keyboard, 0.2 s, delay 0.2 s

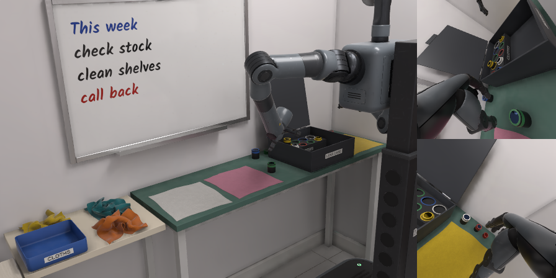R 718 544 2130, 0 100 0, -58 0 81, 96, tips 17 -13 122, 29 106 123, 6 107 125, -18 107 121. L 259 616 1788, -33 91 25, -29 15 -94, 24, tips 16 -18 123, 26 -75 125, 6 -44 75, -13 -41 66. Base. Camera 740, -1 30 95, 100 5 0

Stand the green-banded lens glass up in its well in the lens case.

L> a1 f14 s1
